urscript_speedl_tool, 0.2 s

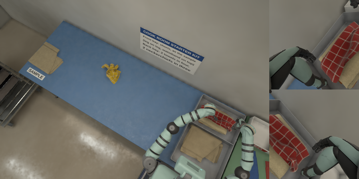R 748 1515 253, -7 99 -12, 46 14 88, 58, tips 13 4 105, 18 74 105, 3 74 105. L 550 1514 372, -7 99 -12, -63 -14 -77, 58, tips 13 -4 104, 17 -74 105, 4 -74 105. Base. Camera 1707, -2 94 34, 100 2 0

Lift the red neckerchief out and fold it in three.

speedl(in_tool([0.018, 0.016, 0.026, -0.12, -0.01, 0.04]), a=5) # right
rq_move(94) # right
set_thumb([0.000, 0.015, 0.000]) # right
set_index([0.000, -0.019, 0.000]) # right
set_middle([-0.001, -0.029, 0.001]) # right
speedl(in_tool([-0.002, 0.000, 0.001, 0.00, 0.00, 0.00]), a=5) # left
rq_move(72) # left
set_thumb([0.000, 0.000, 0.000]) # left
set_index([0.000, 0.000, 0.000]) # left
set_middle([0.000, 0.000, 0.000]) # left
set_base([0.000, 0.000, 0.00])
